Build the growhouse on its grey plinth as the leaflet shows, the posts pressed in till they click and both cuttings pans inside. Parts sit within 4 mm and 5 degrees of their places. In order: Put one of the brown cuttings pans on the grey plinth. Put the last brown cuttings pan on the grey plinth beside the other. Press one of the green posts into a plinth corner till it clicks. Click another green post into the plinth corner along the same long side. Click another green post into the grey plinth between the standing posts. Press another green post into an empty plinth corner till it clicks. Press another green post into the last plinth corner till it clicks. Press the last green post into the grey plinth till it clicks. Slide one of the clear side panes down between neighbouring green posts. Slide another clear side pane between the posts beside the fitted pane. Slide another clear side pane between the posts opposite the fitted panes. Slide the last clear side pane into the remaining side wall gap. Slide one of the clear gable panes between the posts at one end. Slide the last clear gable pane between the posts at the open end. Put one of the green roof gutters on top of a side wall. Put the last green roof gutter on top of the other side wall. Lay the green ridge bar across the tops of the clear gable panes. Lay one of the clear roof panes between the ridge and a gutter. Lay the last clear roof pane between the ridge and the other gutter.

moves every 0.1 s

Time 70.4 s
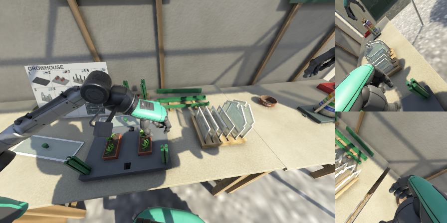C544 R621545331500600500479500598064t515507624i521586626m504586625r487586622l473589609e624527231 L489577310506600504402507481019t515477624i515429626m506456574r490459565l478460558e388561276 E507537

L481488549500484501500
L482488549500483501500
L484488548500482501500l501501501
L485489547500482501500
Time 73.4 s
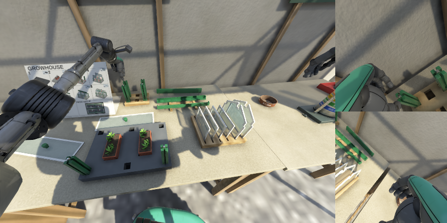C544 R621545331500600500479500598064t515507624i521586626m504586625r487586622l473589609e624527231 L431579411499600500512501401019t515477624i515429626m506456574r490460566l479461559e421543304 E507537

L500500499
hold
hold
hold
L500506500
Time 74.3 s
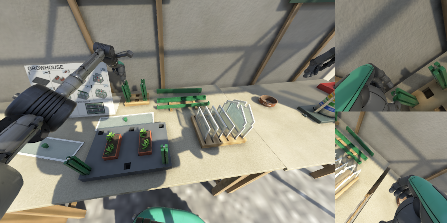C544 R621545331500600500479500598064t515507624i521586626m504586625r487586622l473589609e624527231 L431585411499600500512500401019t515477624i515429626m506456574r490460566l479461559e421546303 E507537

L500514500
hold
L500503500
L500500500
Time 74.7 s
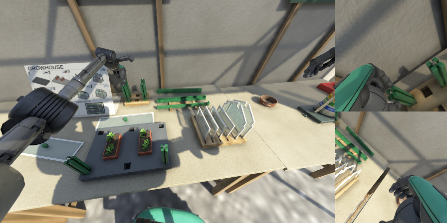C544 R621545331500600500479500598064t515507624i521586626m504586625r487586622l473589609e624527231 L431589411499600500512500401019t515477624i515429626m506456574r490460566l479461559e422548303 E507537

Lt500495500i500506500
hold
Lt500495500i500506500
Lt500495500i500506500
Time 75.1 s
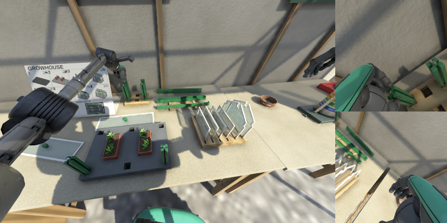C544 R621545331500600500479500598064t515507624i521586626m504586625r487586622l473589609e624527231 L431589411499600500512501401012t515472624i515434626m506456574r490460566l479461559e421548303 E507537

Li501507500
Lt500497499i500505499
Lt501491497i502510496m500500498r500500498l500500499
Lt502484495i503515494m500500497r500500497l500500497
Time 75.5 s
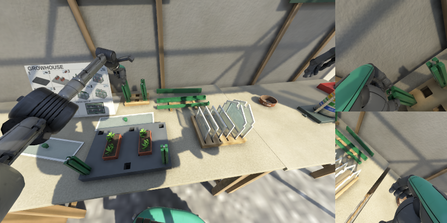C544 R621545331500600500479500598064t515507624i521586626m504586625r487586622l473589609e624527231 L431589411499600500512501401010t515472625i515437626m506456574r490460566l479461559e421548303 E507537

Lt502481494i503517494m500500497l501500497
Lt502480494i502517494m500500497r500500497
Li502518494m500500497r500500497l501499498
Lm500500497l500500498
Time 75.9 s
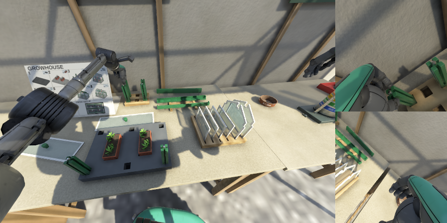C544 R621545331500600500479500598064t515507624i521586626m504586625r487586622l473589609e624527231 L431589411499600500512500401008t515470624i515438625m506456570r490460562l479460556e421548303 E507537

Lm500500497r500500497l500500498
Lm500500497l500500498
L500497500
L500490500m500500497r500499497l500499498
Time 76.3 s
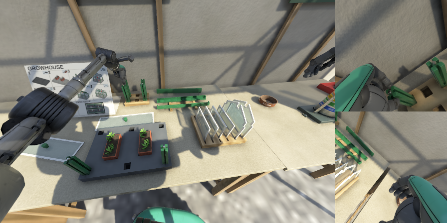C544 R621545331500600500479500598064t515507624i521586626m504586625r487586622l473589609e624527231 L431589411499600500512500401008t515470624i515438625m506456566r490460559l479460553e422548303 E507537

L500482499
L501474499
L501468499499502500500i503519493m500499498r500499499l500499499
L504460499499507499500
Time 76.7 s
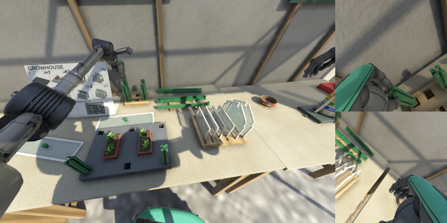C544 R621545331500600500479500598064t515507624i521586626m504586625r487586622l473589609e624527231 L431579411499600500511500401009t515470624i515438625m506455564r490459557l478459551e422544304 E507537

L508453499500511499500r499499499
L516449498500514500500r499499499e508471502
L522450495500516500500e510471502
L528455489500518500500e506480501
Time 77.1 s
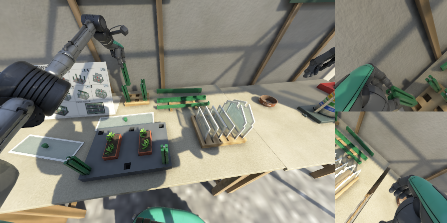C544 R621545331500600500479500598064t515507624i521586626m504586625r487586622l473589609e624527231 L437558410500600500491500400009t515470624i515438625m506455563r490458556l478458551e425532305 E507537

L533463483500519500500e500491499
L533473476500518500500
L532483469500518500500
L529494462499519499500
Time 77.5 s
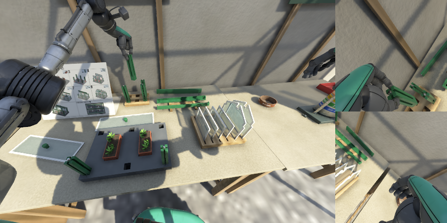C544 R621545331500600500479500598064t515507624i521586626m504586625r487586622l473589609e624527231 L451547400499600501465501406009t515470624i515438625m506455563r490458556l478458551e422533304 E507537

L526502458499519499500
L523510456499519500500
L521516455499519500500
L517522454499518499500e475526484
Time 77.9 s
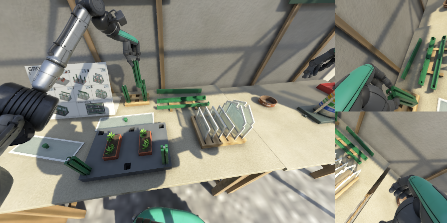C544 R621545331500600500479500598064t515507624i521586626m504586625r487586622l473589609e624527231 L461549382500600501440501420009t515470624i515438625m506455563r490458556l478458551e412544300 E507537

L514529454499518499500e474526481
L512534455499516499500
L510536457499514500500
L509537460499509500500
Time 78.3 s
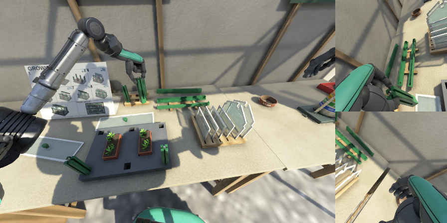C544 R621545331500600500479500598064t515507624i521586626m504586625r487586622l473589609e624527231 L467562363500600501423501436009t515470624i515438625m506455563r490458556l478458551e402555291 E507537

L508534463499504499500
L508525469
L507514478499501500500
L504506489
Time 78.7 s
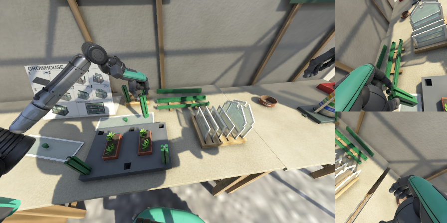C544 R621545331500600500479500598064t515507624i521586626m504586625r487586622l473589609e624527231 L470573351501600501420501439009t515470624i515438625m506455563r490458556l478458551e395561283 E507537

L501502496499500500500
hold
hold
B500500501
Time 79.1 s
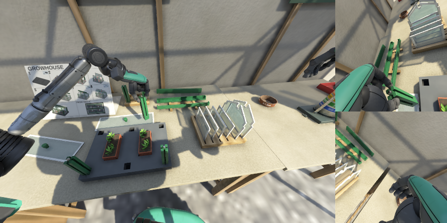C544 R621545331500600500479500598064t515507624i521586626m504586625r487586622l473589609e624527231 L470574349501600500420501439009t515470624i515438625m506455563r490458556l478458551e395561283 E507537

B501502508
B503504521
L499500501 B504507536
B506510550
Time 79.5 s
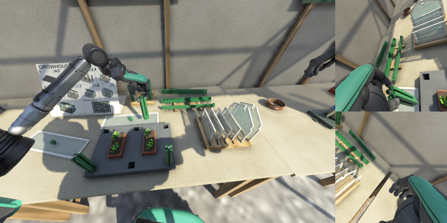C544 R621545331500600500479500598064t515507624i521586626m504586625r487586622l473589609e624527231 L470574350500600500420500439009t515470624i515438625m506455563r490458556l478458551e394561283 E507537

B507513560
B508514568
B508514572
B509514573
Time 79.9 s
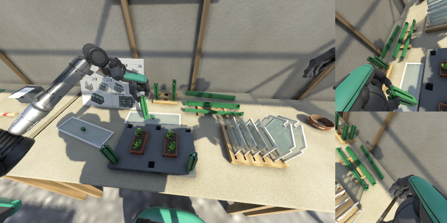C544 R621545331500600500479500598064t515507624i521586626m504586625r487586622l473589609e624527230 L470574350501600500420501439009t515470624i515438625m506455563r490458556l478458551e395561283 E507537

B509514571
B508513565
B506512556
B505509544
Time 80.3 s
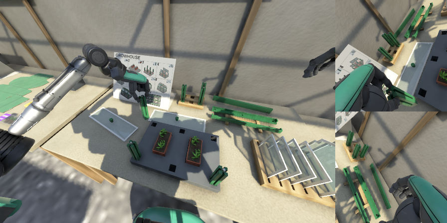C544 R621545331500600500479500598064t515507624i521586626m504586625r487586622l473589609e625527230 L470574349501600500420501439009t515470624i515438625m506455563r490458556l478458551e395561282 E507537

B504506530
B502503515
hold
hold
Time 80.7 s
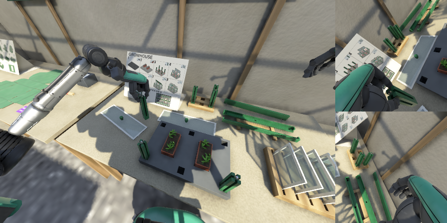C544 R621545331500600500479500598064t515507624i521586626m504586625r487586622l473589609e624527230 L470574350501600500420501439009t515470624i515438625m506455563r490458556l478458551e395561283 E507537

hold
hold
hold
L503495494500502500500
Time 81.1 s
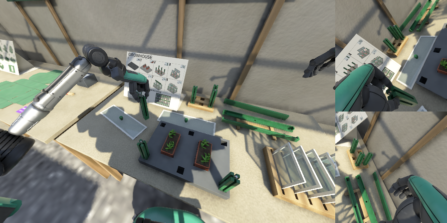C544 R621545331500600500479500598064t515507624i521586626m504586625r487586622l473589609e624527231 L470574350501600500420501439009t515470624i515438625m506455563r490458556l478458551e395561283 E507537

L509490486500504500500
L515485476500507500500
L520482467500511500500
L524481462500514500500
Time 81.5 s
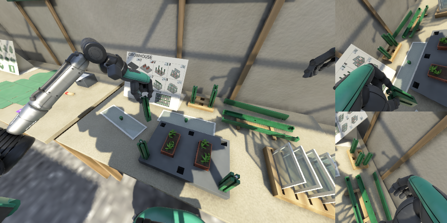C544 R621545331500600500479500598064t515507624i521586626m504586625r487586622l473589609e624527231 L476568340501600501414501448009t515470624i515438625m506455563r490458556l478458551e395560284 E507537

L525482461500516500500
L525482461500518500500
L523483463499518500500
L523485464499518500500
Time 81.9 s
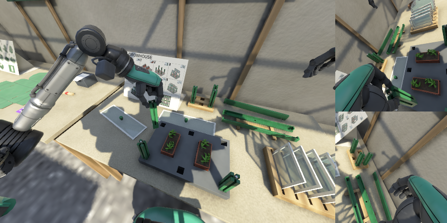C544 R621545331500600500479500598064t515507624i521586626m504586625r487586622l473589609e624527231 L486561324500600501404501471009t515470624i515438625m506455563r490458556l478458551e400560288 E507537

L523486465500518500500
L524490465500518500500
L524495465499518500500
L525502464499517500500
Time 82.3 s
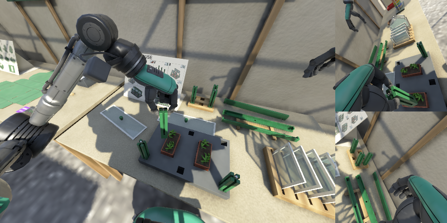C544 R621545331500600500479500598064t515507624i521586626m504586625r487586622l473589609e624527231 L496557308500600501400500497009t515470624i515438625m506455563r490458556l478458551e408560293 E507537

L525508464500517500500
L524517465500518500500
L522525467499517500500
L517534474499515500500
